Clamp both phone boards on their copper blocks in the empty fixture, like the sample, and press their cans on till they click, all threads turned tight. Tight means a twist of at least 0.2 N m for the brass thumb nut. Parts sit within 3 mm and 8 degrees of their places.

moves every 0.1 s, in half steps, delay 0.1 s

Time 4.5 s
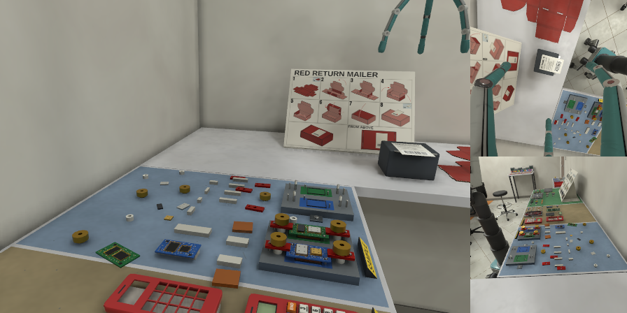C517 R611494456500600500452500412175t500404700i583548700m417548700e691431411

R501498497
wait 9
R498494497t500506500i495497500m505497500
Rt500512500i490494500m510494500
Rt500512500i490494500m510494500
Rt500511500i491495500m509495500
Rt500511500i490495500m510495500
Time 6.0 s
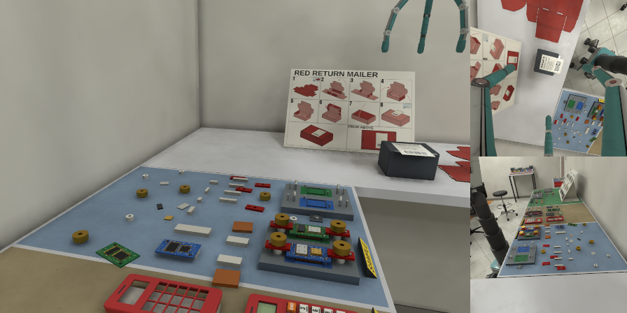C517 R611493456500600500452500412155t500416700i573542700m427542700e691431411

Rt500511500i490495500m510495500
Rt500511500i491495500m509495500
Rt500511500i491494500m509494500
Rt500511500i491494500m509494500
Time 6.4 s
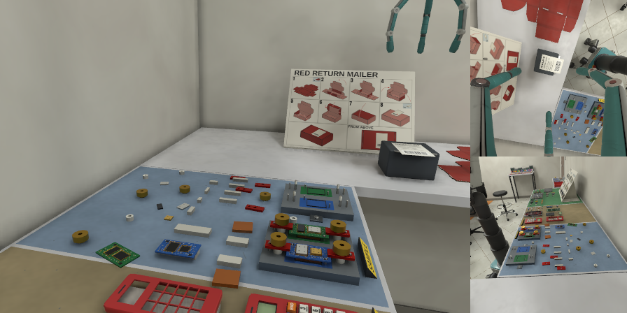C517 R611493456500600500452500412128t500431700i561536700m439536700e691431411

R500496496t500511500i490494500m510494500
R501494493t500511500i490494500m510494500
Rt500511500i490494500m510494500
Rt500511500i490494500m510494500
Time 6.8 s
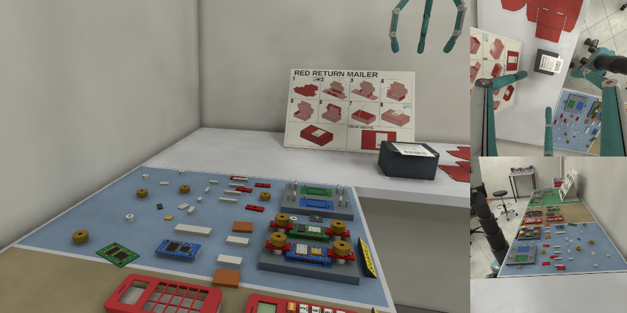C517 R611493456500600500452500412102t500443700i550529700m450529700e691431411

Rt500512497i490494500m510494500
Rt500512487i490494490m510494490
Rt500512477i489494480m511494480
Rt500512472i490494470m510494470
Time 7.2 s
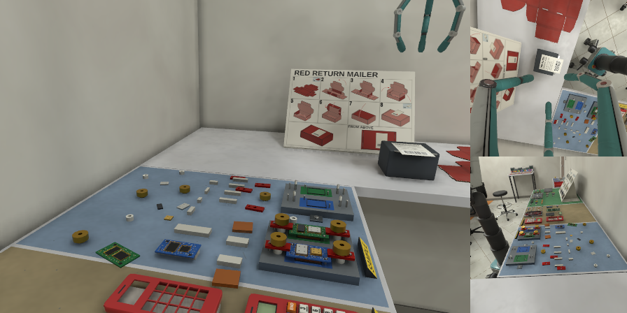C517 R611493456500600500452500412066t500462691i534519694m466520694e691430411

Rt500510481i491495478m509495478
Rt500503499i497498499m503498499 B501500502
Rt500510493i488493495m512493495 B506497511
Rt500501498i499499497m501499497 B514493528
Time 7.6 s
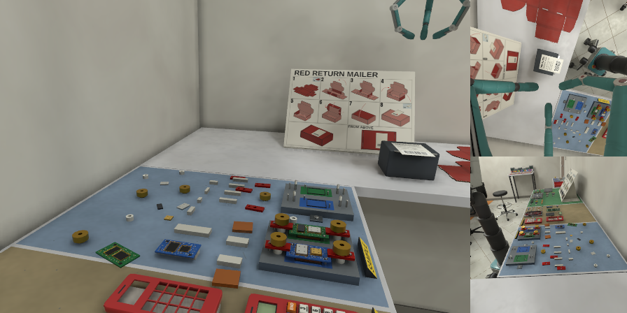C517 R611493456500600500452500412044t500472672i525514674m475514674e690430413

Rt500499496i501501493m499501493 B523490546
Rt500498501i502501498m498501498 B530488558
Rt500499501i501501500m499501500 B534486564
B533487562
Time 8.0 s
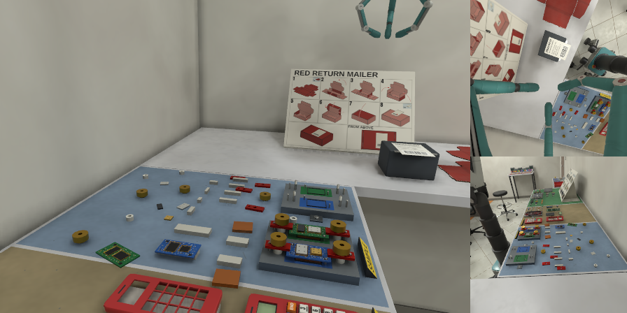C517 R587493462500600500462500407039t500474667i523513667m477513667e671430428

B528489554
Rm499501500 B520492539
B510496521
hold
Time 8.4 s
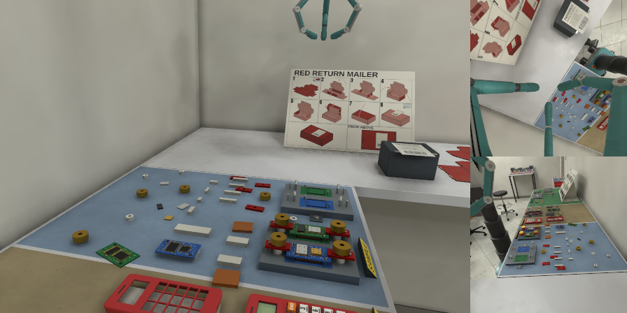C517 R551494468500600500477500403039t500474668i522513668m478513668e641431446

hold
hold
hold
hold
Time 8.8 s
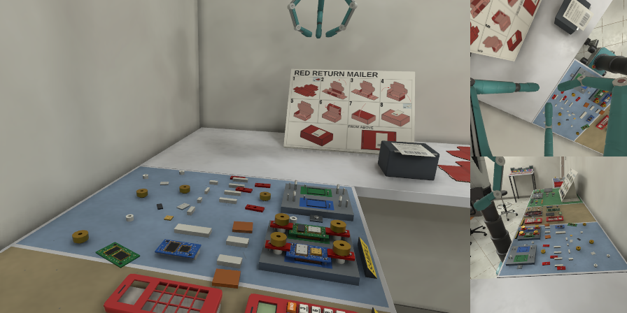C517 R550492466500600501478501402039t500474668i522513668m477513667e639430447

hold
hold
hold
hold
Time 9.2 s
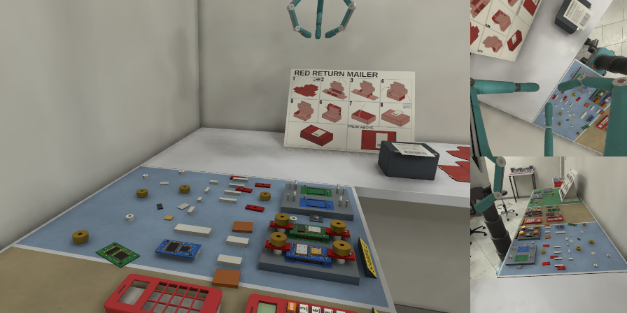C517 R550493467500600500478500402039t500474668i522513668m477513667e639430447

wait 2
R498500498500502502500
R494504499503504503500
R488510503503506505500
R482514504506508507500
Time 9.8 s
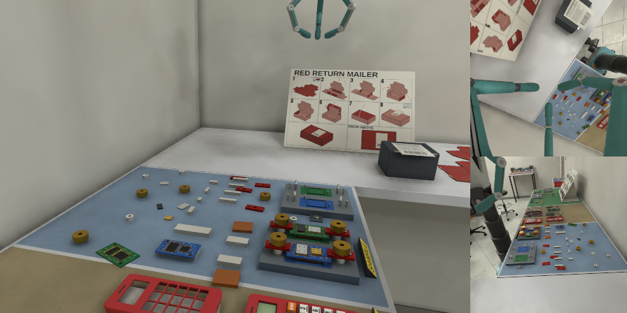C517 R549493467499600501478500403039t500474668i522513668m477513667e640430447

R477518505506510509500e500490498
R471522507509512512500
R465526508509512514500
R461530509510514518500e500492498
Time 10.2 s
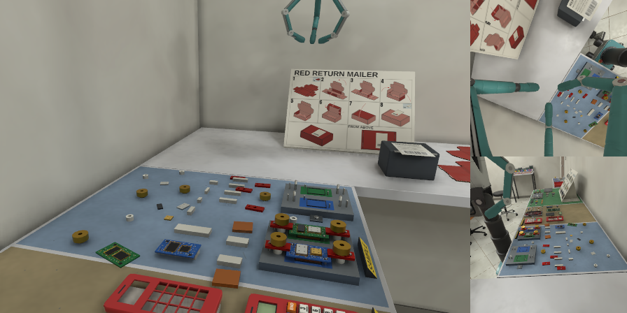C517 R545497469494600505471503404039t500474668i522513668m477513667e639429447

R455534508509514521500e500488498
R450536507509516523500e501480496
R448538504508514527500e501484496
R444538498509514529500e501482496
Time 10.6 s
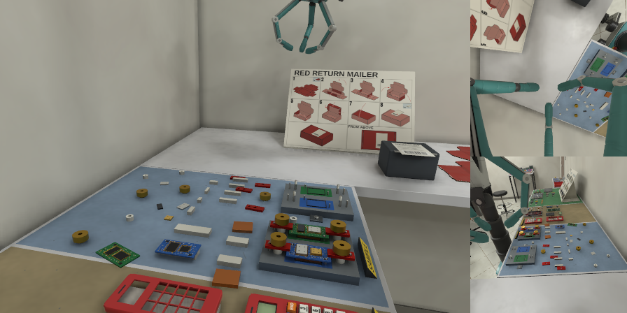C517 R538502471485598510464504407039t500474668i522513668m477513667e639428447

R441536493507512531500e501482496
R437536486506508534500e497480497
R433534476502502536500e495480497
R426530465503496538500e494482499
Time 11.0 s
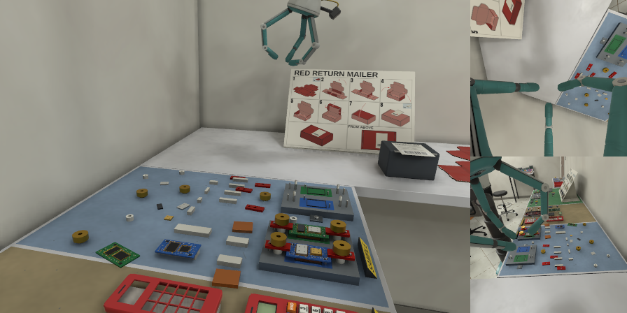C517 R525509471468593516457500410039t500474668i522513668m477513667e638424446

R421526450503486540500e488486503
R415520433507472541500e485492506
R414514421513458538500e477496509
R418506410518446535500e474502512
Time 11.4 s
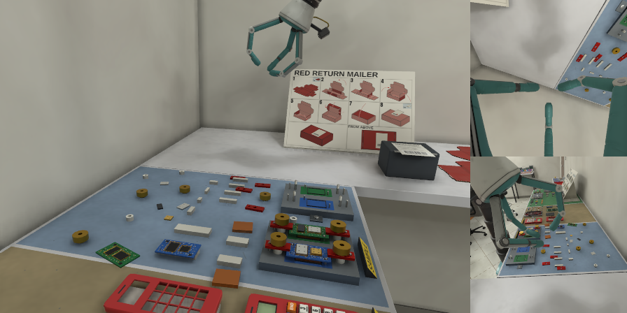C517 R512513465449585515463494407039t500474668i522513668m477513667e636423447

R426502400525438529500e473510514
R432502390531430528500e471518517
R441504378535426527500e469524517
R454506369536422525500e469526517
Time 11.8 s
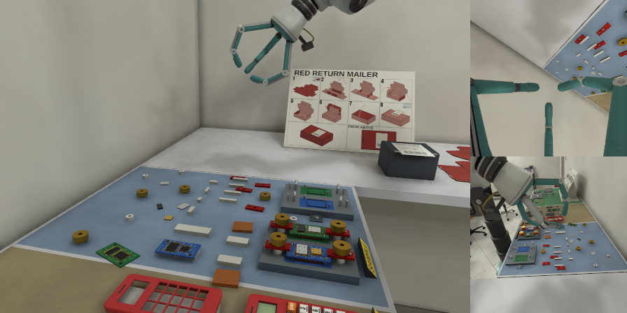C517 R498513449432573505496503400039t500474668i522513668m477513667e632424449

R467510356536420525500e469526517
R483514344536416525500
R501520332534414525500
R517520322531410526500
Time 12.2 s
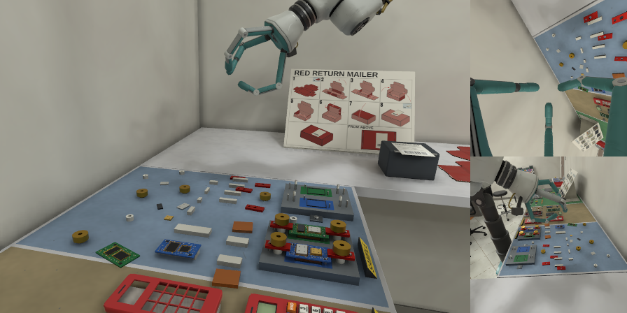C517 R491515421424563484543529414039t500474668i522513668m477513667e625431453

R531518312529408528500
R542514306526404531500
R555510301524398533500e460556515
R566504302520394534500e454570515
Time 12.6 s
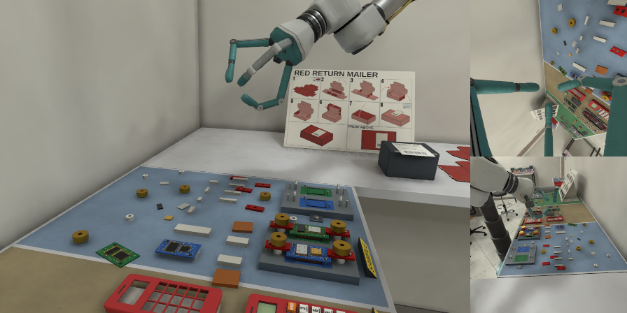C517 R497518388431556455572550452039t500474668i522513668m477513667e619438455

R581508313521390536500
R586512331523386536500
R586518357527386537500
R578528394532392534500
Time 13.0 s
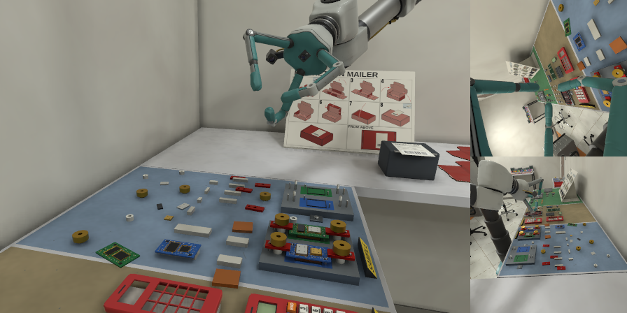C517 R512519356458551425572569507039t500474668i522513668m477513667e610453457

R566542432538400530500
R548552467543410527500
R529560493547420524500e421574487
R510564516550430521500e422568483
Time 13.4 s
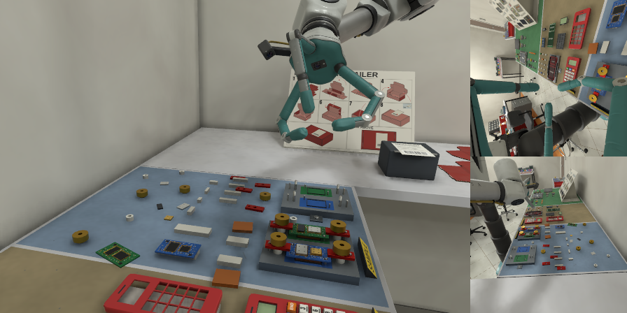C517 R524526345488561422545574550039t500474668i522513668m477513667e600464457

R492564535552440519500e426562480
R476558549553450519500e427552478
R461550556555458516500e429546477
R452540560553466515500e435540476
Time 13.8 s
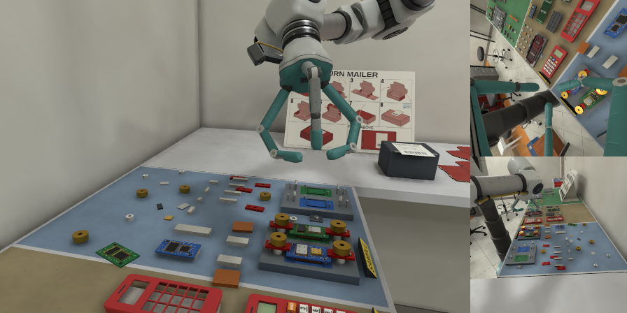C517 R525538351505580441512558580039t500474668i522513668m477513667e587475453

R446528561550474513500e439534475
R446518560548480512500e443530476
R445510556545486510500e448526477
R448502551541490509500e452522478
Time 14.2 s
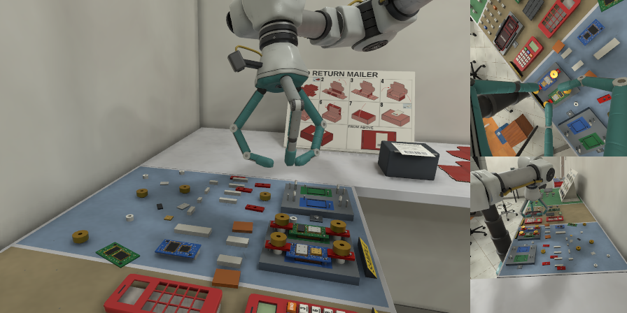C517 R517545364506594467494534594039t500474668i522513668m477513667e575482449

R451498546537494508500e458518479
R456492541530496507500e467514483
R464490533526498506500e472510486
R471490527522498505500e479508488
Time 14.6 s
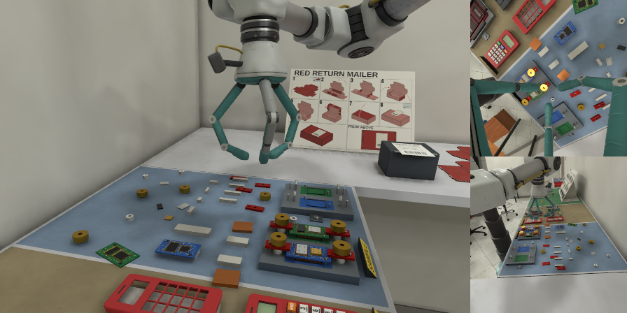C517 R508546373503599488488513598039t500474668i522513668m477513667e567485445

R478490519517500504500e483506489
R485492514513500503500
R491494506
hold
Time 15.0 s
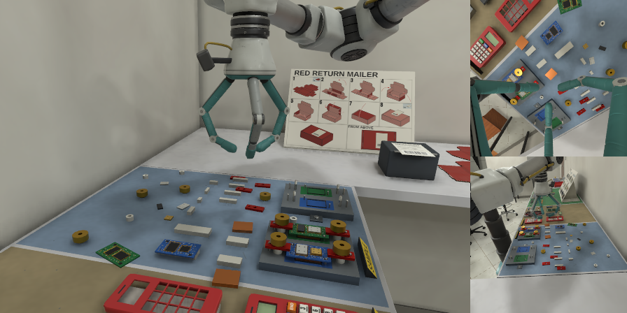C517 R503545378500600498487502599039t500474668i522513668m477513667e563487442

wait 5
R503498497
hold
hold
hold
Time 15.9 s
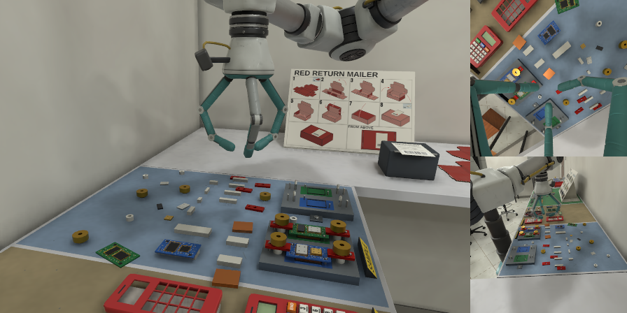C517 R503544379500600500487500599039t500474668i522513668m477513667e563487442

R502502498500506500500t500499500i501501500
R502508498500516500500
R500518498500536502500
R500530498501558504500
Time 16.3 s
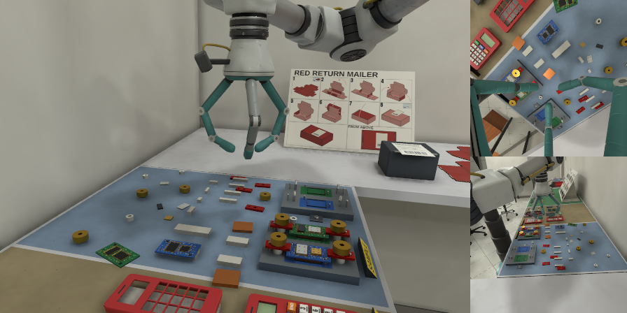C517 R503545379500600500492500600041t500473668i523514668m477513667e563487442

R500538498501574504500
R502544498499584504500
R502546498499588504500
R500548498497590507500
